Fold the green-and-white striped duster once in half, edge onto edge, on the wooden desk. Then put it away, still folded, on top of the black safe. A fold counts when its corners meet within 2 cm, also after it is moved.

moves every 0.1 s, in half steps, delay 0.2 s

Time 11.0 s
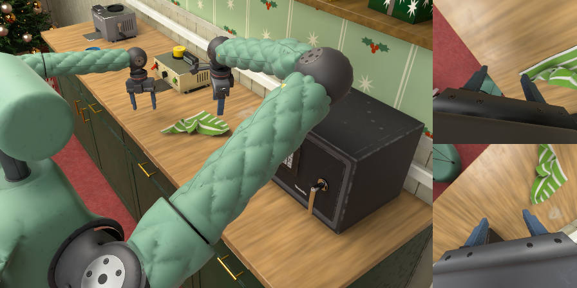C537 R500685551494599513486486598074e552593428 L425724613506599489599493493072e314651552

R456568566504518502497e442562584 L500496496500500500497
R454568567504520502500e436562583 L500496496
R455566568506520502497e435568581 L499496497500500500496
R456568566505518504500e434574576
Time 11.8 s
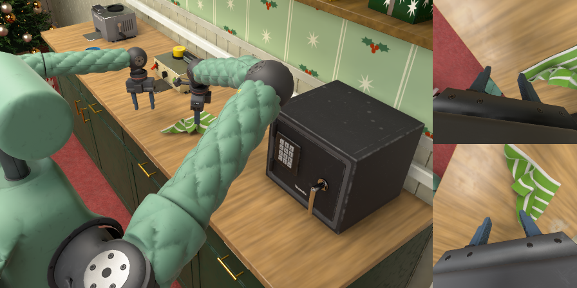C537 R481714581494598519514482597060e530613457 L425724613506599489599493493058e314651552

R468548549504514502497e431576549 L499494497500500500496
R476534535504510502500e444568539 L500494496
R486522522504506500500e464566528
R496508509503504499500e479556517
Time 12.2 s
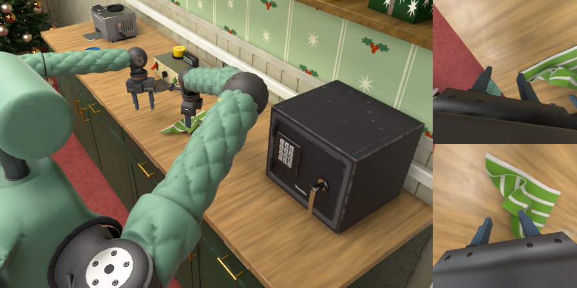C537 R473727593495598521525481595057e517625467 L425724614506599488599493493054e315650552

Re484542513
hold
hold
hold
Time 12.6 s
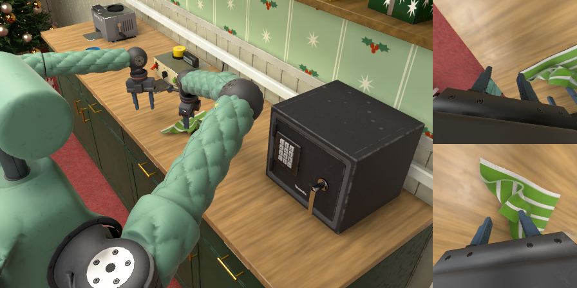C537 R472729595496597522528480594057e515631469 L425724613506599489599493493054e315650552

hold
R501494494
R501492492
hold
hold
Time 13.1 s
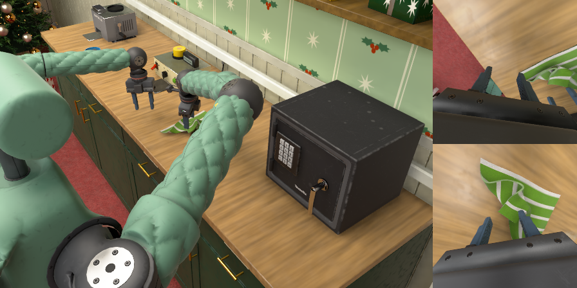C537 R472729595496597522528480594057e515631469 L425724613506599488599493493054e314650552

hold
R499498497 L499496497
R498508499499500502500
R496522498497500501500
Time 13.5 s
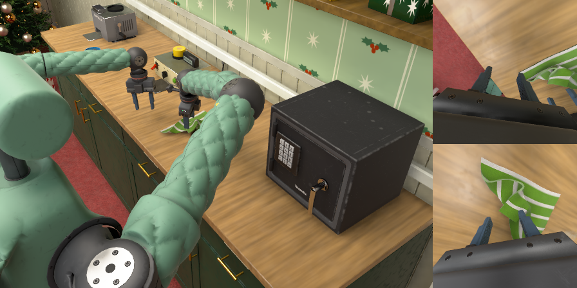C537 R472729595496597522528480594057e515630469 L425724613506599489599493493054e315650552

R494536498495500502500
R494542498
R496538498497500501500
R499528497e476558516
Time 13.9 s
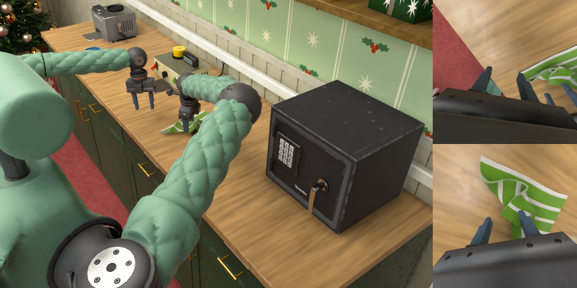C537 R471735595494598519528483595057e514634470 L425724613506599489599493493054e315650552

R499520497e481562514
R502512496e484554511
R500508496e483548510
hold
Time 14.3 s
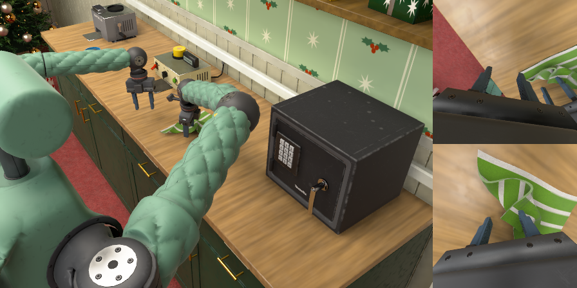C537 R471741596494598519528484595057e513641471 L425724613506599489599493493054e315650552

hold
hold
hold
hold
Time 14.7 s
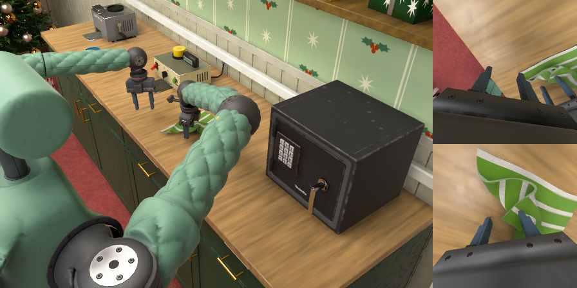C537 R471742596494598519528484595057e514644471 L425724613506599489599493493054e315650552

hold
R499500502505510498489
R499502506511518496480
R501500509511514496500
R505494509505506498476
R504494506495500502500
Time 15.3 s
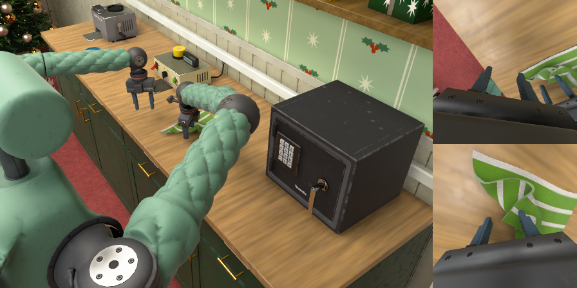C537 R471743596497597522533480592057e513643471 L425724613506599489599493493054e315650552

R503492503482500507493
R502490501476500509500
R502490501478500510490
R503490503487500505500
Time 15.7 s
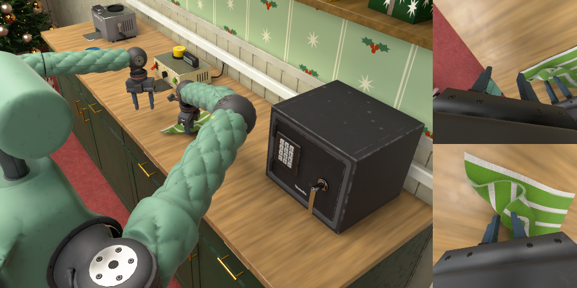C537 R471742599496598519536484592026e510645473 L425724613506599489599493493054e315650552

R504492506495500502492
R506492507500500500492
R508494508
R505496504501500498500
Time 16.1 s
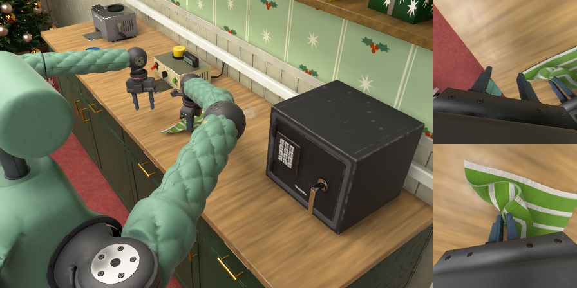C537 R472741600492599508536496593008e504650475 L425724613506599488599493493054e315650552

hold
hold
R500496496
hold
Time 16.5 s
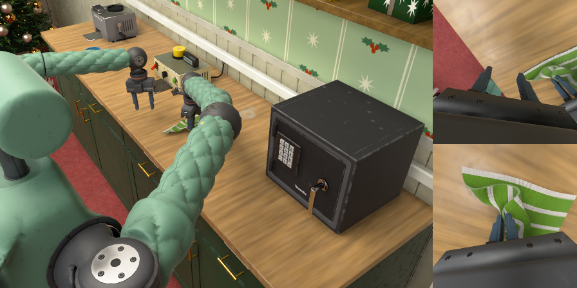C537 R473740602492599508536495593008e502652476 L425724613506599489599493493054e315650552

hold
R499490491503498499500
R500482489503496499500
R501472487504494500500
R500464485504494500500
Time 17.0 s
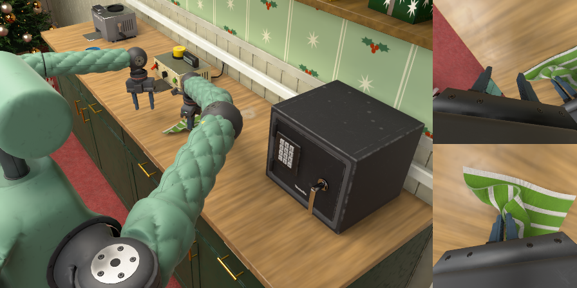C537 R473740601492599509535495593008e503651475 L425724613506599488599493493054e315650552

R501462483505492498495
R498464484505492498500
R499468487504494500500
R498476488503496499500
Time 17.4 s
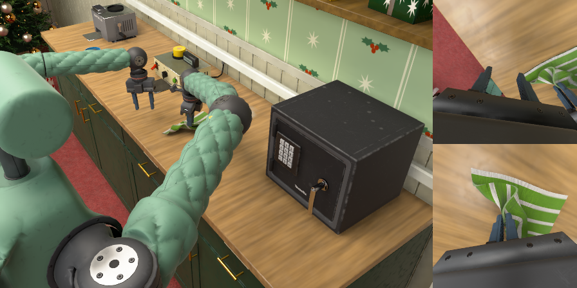C537 R473734599493599512530491595003e508645473 L425724613506599489599493493054e315650552

hold
R500492496
hold
hold
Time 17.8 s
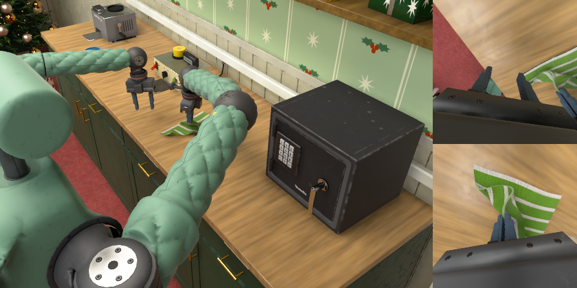C537 R472730598493599513528489595003e511640472 L425724613506599489599493493054e315650552

R503490488502496501500
R504484480502494501500 L502496494
R508472471503490499500 L506498492
R508466462504486500500 L507498488
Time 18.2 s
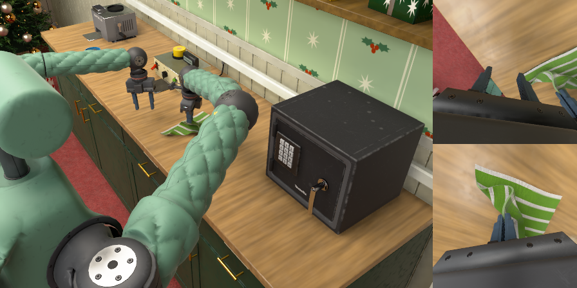C537 R473729597493599513527489596003e512640471 L425724613506599488599493493054e315650552

R511460455507484499500 L507500488
R511466450507484499500e535478478 L513502486
R510476446507484499500e536482476 L519506480
R512490442506484501500e538492477 L524508475e528504510
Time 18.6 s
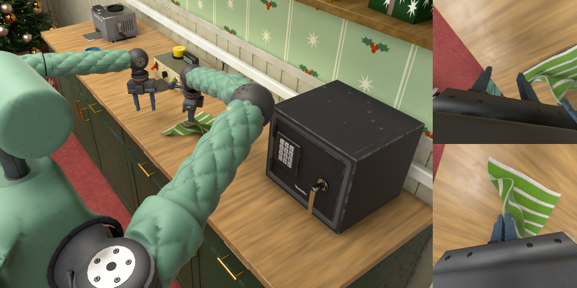C537 R474723589492598517517485597003e522633466 L427724612506599489599493493054e315650552

R514502436506484501500e545498471 L528510471
R514510436507486499500e542504473 L531510468
R515518435507490499500e540506474 L532514466
R513522440506494501500e534512477 L529512467
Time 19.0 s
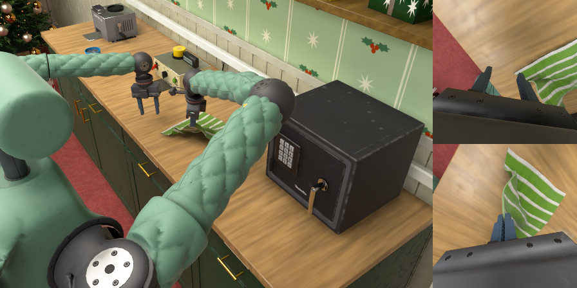C537 R477722578491597520506480598003e532625459 L432727607506599489599493493054e317650553

R511530444506496501500 L529512467
R510536447506498501500 L529510469
R510536452504500500500 L527508472
R512536453504500500500 L524510474500498500500
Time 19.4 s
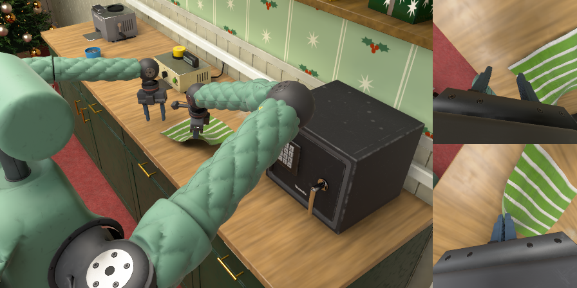C537 R480728566490596525502475597003e542623451 L438730601506599489599493493054e320652554

R507532457 L521508476502494501500
R507528464 L518504479502492501500
R505518474 L513500486
R503512482 L507500490501496498500
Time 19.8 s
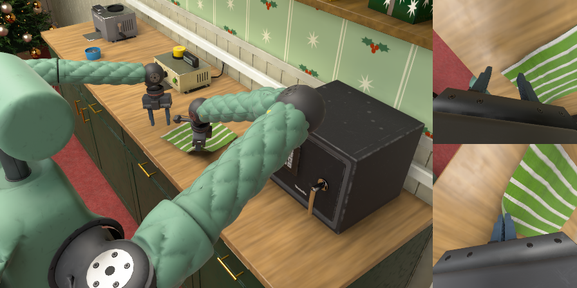C537 R482736558490596528502472596003e547623447 L443733596506599489600493495054e323653555

R502504490 L502498494
hold
hold
hold
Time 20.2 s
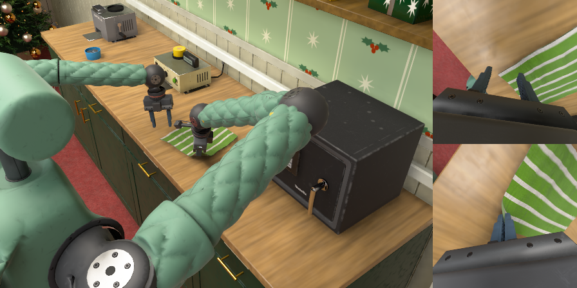C537 R482739555490596527502473596003e549624446 L444733595507599490600493498054e324653556

L502504486500496500500
L502514475500492500500e517506505
L502524464500488500500e515508504
L503530458500484500500
L502536464500486500500
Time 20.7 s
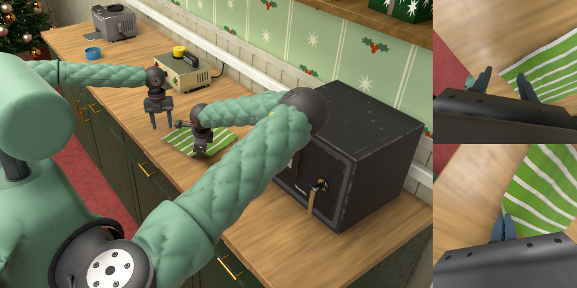C537 R482739555490596527502473596003e549624446 L445735593507599490600493500054e323654555

L502530475500492500500
L501524487
L501516494500500500488
L507506499501500498500
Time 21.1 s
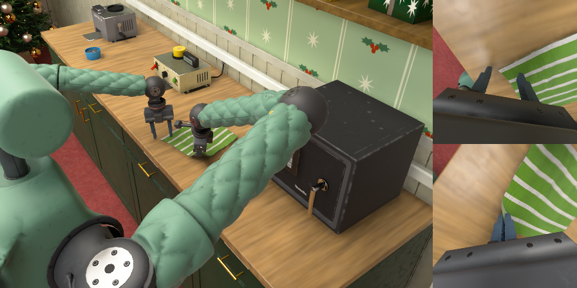C537 R482738555490596527502473596003e548624446 L445742586508599491599493509054e323655555

L512500498502500496475
L516500498501500494500
L516500498499500491490
L518500499501500487490
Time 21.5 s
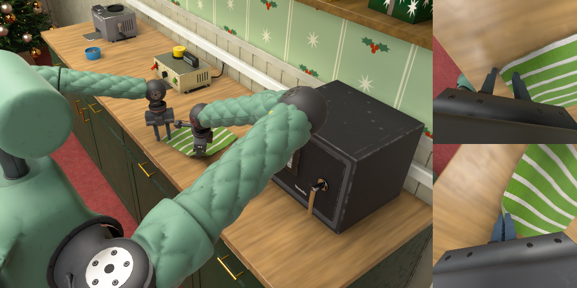C537 R482738555490596527502473596003e548624446 L446744586509599491599492510030e324656555

L515498500502500486490
L518498499502500481490
L518498499502500479490
R501498498 L513500499503500484490
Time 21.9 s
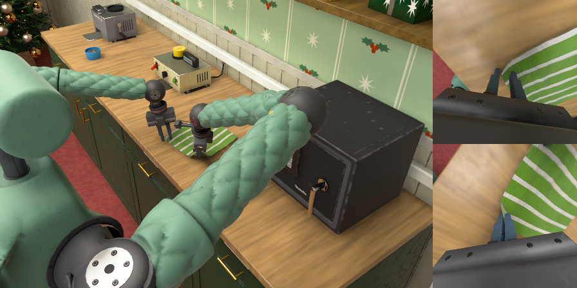C537 R482738555490596527502473596003e548624446 L449744586517598491598484510020e323657555

L507500499501500492493
L505500498501500498494
L505500498501500498494
hold
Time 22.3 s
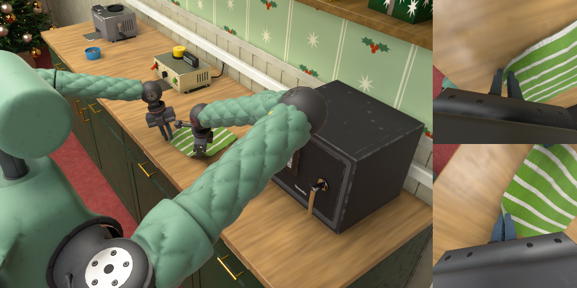C537 R482739555490596527502473596003e549624446 L451744586526596492596475510012e320658554

R500496496
hold
hold
hold
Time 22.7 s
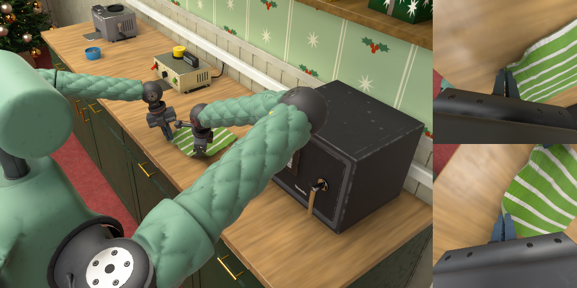C537 R482739555490596527502473596003e548624446 L452744587527596493596474510004e320659554

R494494493498502499500 L493494497501500503500
R487488490496506498500 L484486497500500504500
R476480485492510499500 L471474496501500509500
R467476479488514497500 L460464496502500512500
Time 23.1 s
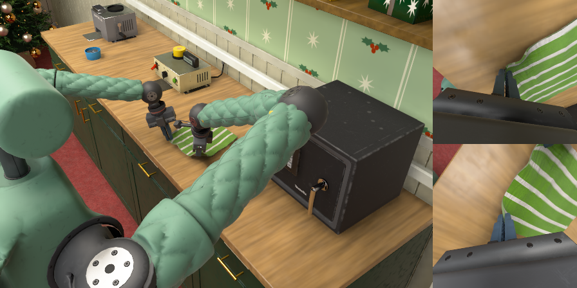C537 R482738555490596527503474596003e548624446 L452744586526596493596475509004e320658554

R461472474486516496500 L454458495503500512500
R461470474486518498500 L453456497503500512500
R467468479487520499500 L461454500501498513500
R478466486487522501500 L472454505499494513500
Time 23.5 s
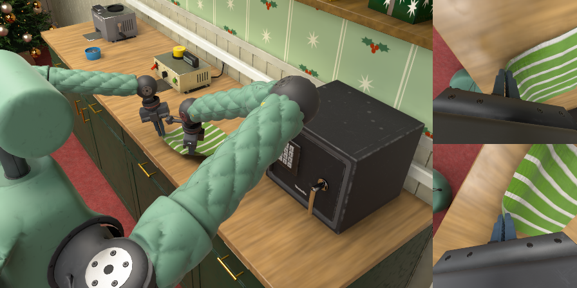C537 R475734551495598520513481597003e544619449 L443737586519598494598482509004e315656552

R496456498490526502500 L491450511496484509500
R515450511494530504500 L509450519493476506500
R529450519495534507500e495494502 L524448526491468505500e546486520
R535454524495536507500e497502503 L533452529491464507500
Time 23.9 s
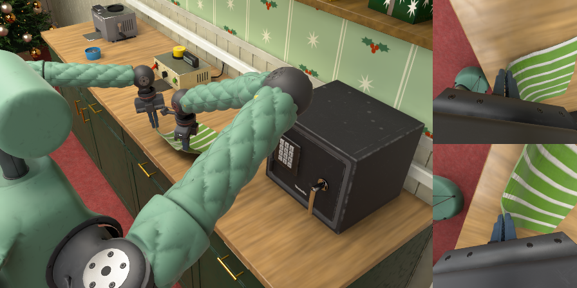C537 R472726550497599512529489595003e540614450 L439728588512599494598489517004e313653551

R539460530495538507500e494512508 L538460529491464507500
R540470533493538506500e492522514 L536472528492464508500
R540480533493538506500e491526516 L538480529493464506500
R539486532496536505500e489530519 L539486532493462506500
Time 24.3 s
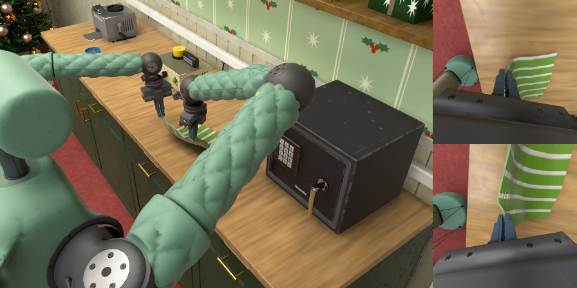C537 R479718556495599509553495585003e540611449 L445720595510599490591495541004e321650555

R541496531497536503500e484528522 L539496532497462503500
R542502533497538501500 L541502531499464502500
R542510533498538499500 L540510533502464501500
R542520533497538497500 L541518531502462501500
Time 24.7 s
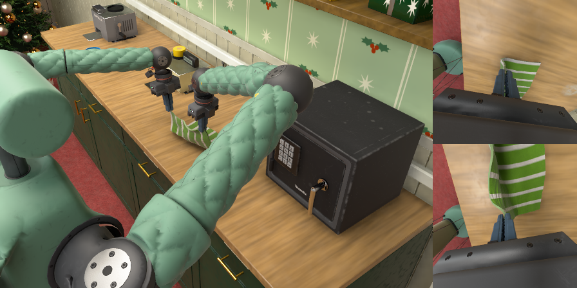C537 R488717563493600507573500568003e539613450 L453718602510599488577500564004e331649558

R542528533497536497500 L539526532502462501500
R537532531497534497500 L536530528502466501500
R530526522499526497500 L526524520502476501500
R519516512499516497500 L517514512502484501500
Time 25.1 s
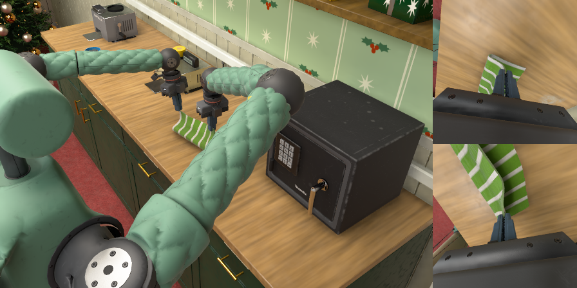C537 R496722571497600506589500546003e536617454 L462723609512599491557500582004e340651560

R509504504500508500500 L509504504502490501500
hold
hold
hold
